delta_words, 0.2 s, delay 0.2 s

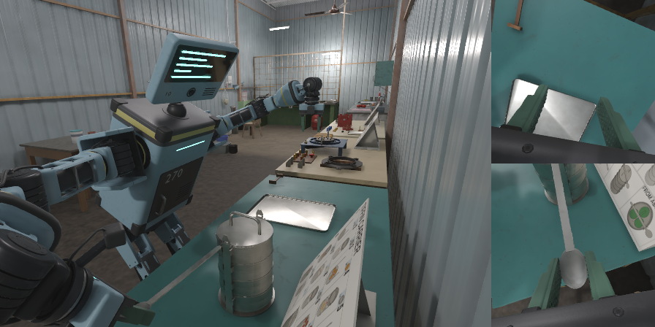R -179 337 340, 36 77 53, 84 -1 -55, 30. L 310 215 1302, 0 100 0, 95 0 -32, 62. Base. Camera 534, -1 28 96, 100 3 0

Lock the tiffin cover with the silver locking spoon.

R right 10 up 2 away 12 tipaway 0 close 9 L right 0
